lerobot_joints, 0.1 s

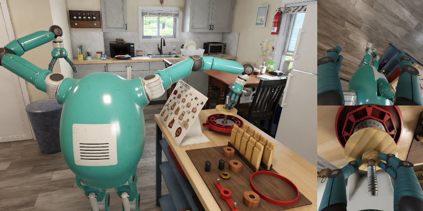R joints 109 68 116 60 61 103 -98, 212 -687 160, 0 37 -93, -100 5 2, 33, tips 0 -25 145, 12 25 146, -12 25 147. L joints 123 99 -73 115 -55 110 0, 323 323 338, 0 -1 -100, 64 -77 0, 126, tips 0 75 145, 12 -74 147, -12 -74 147. Torso joints 468. Base. Camera -942 -246 605, 93 -2 -36, -2 -100 1
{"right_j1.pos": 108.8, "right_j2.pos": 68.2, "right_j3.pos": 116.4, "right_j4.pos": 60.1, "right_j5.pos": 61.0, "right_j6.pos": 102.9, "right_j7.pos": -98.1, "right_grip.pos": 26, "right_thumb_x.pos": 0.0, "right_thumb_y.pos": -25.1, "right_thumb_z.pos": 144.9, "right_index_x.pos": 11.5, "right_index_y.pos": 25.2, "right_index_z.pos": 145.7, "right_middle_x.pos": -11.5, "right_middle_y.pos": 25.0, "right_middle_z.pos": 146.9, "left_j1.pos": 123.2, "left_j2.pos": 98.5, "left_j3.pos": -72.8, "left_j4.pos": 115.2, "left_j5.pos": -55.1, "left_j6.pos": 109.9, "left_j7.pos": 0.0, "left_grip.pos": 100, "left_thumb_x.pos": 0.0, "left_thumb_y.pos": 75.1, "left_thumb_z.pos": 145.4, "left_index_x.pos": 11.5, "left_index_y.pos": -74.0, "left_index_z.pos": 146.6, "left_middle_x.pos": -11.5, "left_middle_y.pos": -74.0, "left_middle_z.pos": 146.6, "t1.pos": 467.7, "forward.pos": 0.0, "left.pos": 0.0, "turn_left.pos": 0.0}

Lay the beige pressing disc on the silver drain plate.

{"right_j1.pos": 104.4, "right_j2.pos": 69.0, "right_j3.pos": 122.2, "right_j4.pos": 59.8, "right_j5.pos": 62.0, "right_j6.pos": 100.5, "right_j7.pos": -97.9, "right_grip.pos": 14, "right_thumb_x.pos": 0.0, "right_thumb_y.pos": 3.6, "right_thumb_z.pos": 132.3, "right_index_x.pos": 11.5, "right_index_y.pos": 1.4, "right_index_z.pos": 137.6, "right_middle_x.pos": -11.5, "right_middle_y.pos": 0.4, "right_middle_z.pos": 137.8, "left_j1.pos": 123.3, "left_j2.pos": 98.4, "left_j3.pos": -72.8, "left_j4.pos": 115.2, "left_j5.pos": -55.1, "left_j6.pos": 110.0, "left_j7.pos": 0.1, "left_grip.pos": 100, "left_thumb_x.pos": 0.0, "left_thumb_y.pos": 75.1, "left_thumb_z.pos": 145.4, "left_index_x.pos": 11.5, "left_index_y.pos": -74.0, "left_index_z.pos": 146.6, "left_middle_x.pos": -11.5, "left_middle_y.pos": -74.0, "left_middle_z.pos": 146.6, "t1.pos": 467.7, "forward.pos": 0.0, "left.pos": 0.0, "turn_left.pos": 0.0}
